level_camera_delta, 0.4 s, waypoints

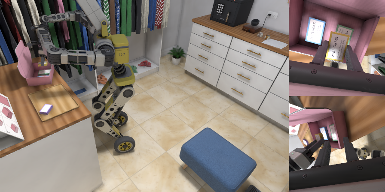R -759 668 1400, -5 75 -66, -18 64 74, 30. L -703 722 1243, -25 96 -9, -30 1 95, 39. Base. Camera 1676, 3 63 78, 100 -4 0

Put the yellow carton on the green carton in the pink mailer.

R500500500 L486560516500507501490
